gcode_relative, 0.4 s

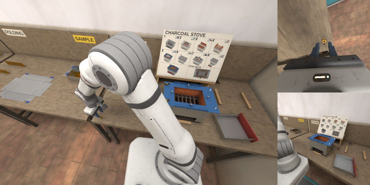R 286 441 60, 0 -1 -100, -97 25 0, 30. Base. Camera -1 158 674, 62 6 -78, 10 -100 0

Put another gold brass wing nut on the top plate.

G91 G1 X-0.1 Y-0.1 Z-2.3 A-0.1 B0.0 C0.6 S30.0
